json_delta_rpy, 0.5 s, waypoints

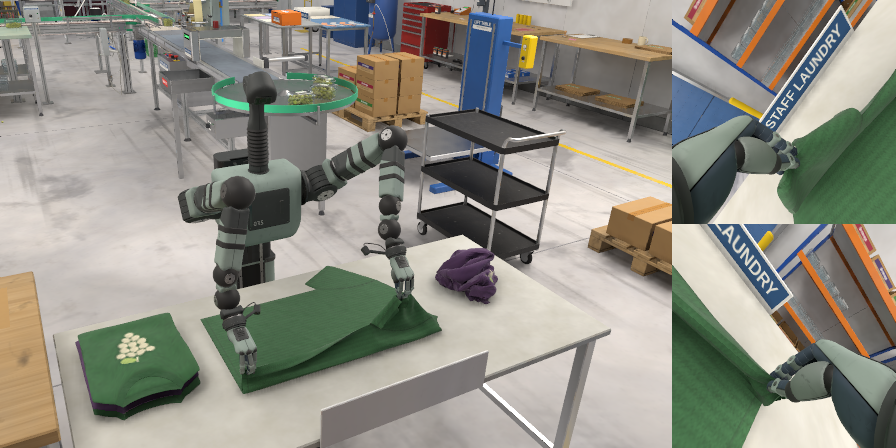R 521 -227 867, 19 -1 -98, 98 1 19, 0, tips 13 32 105, 18 43 106, 6 43 106, -11 38 102. L 506 264 954, 9 0 -100, -99 10 -9, 0, tips 12 -33 106, 18 -43 106, 4 -42 106, -10 -38 103. Base. Camera 1761 -671 1925, -79 44 -43, 48 88 2

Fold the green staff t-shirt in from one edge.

{"right": {"position": {"x": -21.2, "y": 0.3, "z": -4.2}, "rotation": {"roll": 0.2, "pitch": -2.6, "yaw": 0.0}, "thumb": {"thumb_x": 3.4, "thumb_y": 33.7, "thumb_z": -17.9}, "index": {"index_x": -2.6, "index_y": -20.1, "index_z": -10.1}, "middle": {"middle_x": -1.8, "middle_y": -9.5, "middle_z": -5.9}, "ring": {"ring_x": 0.1, "ring_y": 0.4, "ring_z": 0.7}}, "left": {"position": {"x": -62.6, "y": 0.7, "z": -18.9}, "rotation": {"roll": -0.5, "pitch": -1.1, "yaw": -1.4}, "thumb": {"thumb_x": 5.3, "thumb_y": -35.9, "thumb_z": -18.7}, "index": {"index_x": -3.1, "index_y": 20.2, "index_z": -9.8}, "middle": {"middle_x": 0.2, "middle_y": 10.8, "middle_z": -5.8}, "ring": {"ring_x": 0.0, "ring_y": 0.1, "ring_z": 0.0}}, "base": {"forward": -0.1, "left": 0.0, "turn_left": 0.0}}
